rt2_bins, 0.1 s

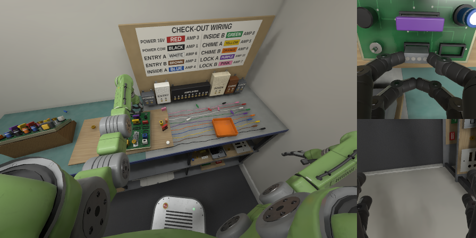R 319 -542 126, 0 0 -100, 98 20 0, 126, tips 18 -74 147, 18 74 147, -18 74 147, -18 -74 147. L 671 361 67, 9 2 -100, -23 97 0, 24, tips 18 19 146, 18 -21 146, -18 -5 141, -18 5 141. Base. Camera 109 6 713, 61 5 -79, 9 -100 0

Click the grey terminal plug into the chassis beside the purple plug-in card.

0 128 128 128 128 128 128 0 128 128 128 128 128 128 128 128 128 128 128 128 128 128 124 128 128 128 236 128 128 128 128 128 128 128 128 128 128 128 128 128 128 128
